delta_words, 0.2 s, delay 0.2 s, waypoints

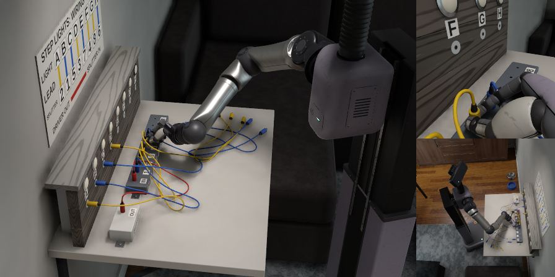R -171 1160 1671, -78 62 -1, -2 -1 100, 0, tips 16 30 104, 14 49 105, 6 37 53, -9 36 47. Base. Camera 1213, 1 57 82, 100 -2 0

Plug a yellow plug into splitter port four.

R down 8 near 3 tipright 1t501527487i505473486m500500501r500500500 B500500500
